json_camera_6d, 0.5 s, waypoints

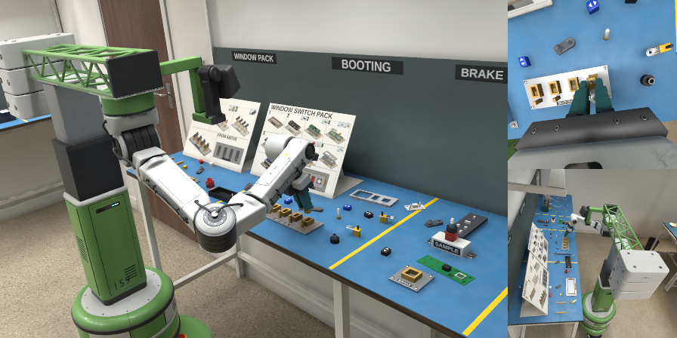R 158 110 1456, 36 76 55, 65 22 -73, 15. Base. Camera 1581, -10 -92 -37
{"arm": {"position": [0.158, 0.110, 1.456], "rotation": [0.671, -0.617, 0.412, 0.649, 0.218, -0.729], "gripper": 0.015}, "base": [0.000, 0.000, 0.000]}

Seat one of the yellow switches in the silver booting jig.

{"arm": {"position": [0.160, 0.131, 1.462], "rotation": [0.671, -0.616, 0.412, 0.649, 0.218, -0.729], "gripper": 0.000}, "base": [0.000, 0.000, 0.000]}
